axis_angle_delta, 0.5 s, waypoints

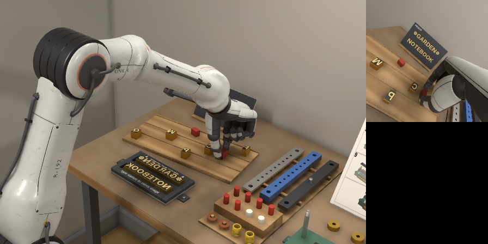R 712 17 37, 3 1 -100, 99 10 3, 8, tips 22 46 177, 22 88 179, 9 62 105, -14 57 94, -30 55 85. Base. Camera -347 -662 870, 68 52 -52, 62 -78 3

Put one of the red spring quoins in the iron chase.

position: -0.1 0.0 0.9; gripper: 0.0; thumb: 0.1 1.2 -0.4; index: 0.2 -1.3 -0.4; middle: 0.0 0.0 -0.7; ring: 0.0 0.0 -0.6; little: 0.2 0.2 -0.6
base: 0.0 0.0 0.0
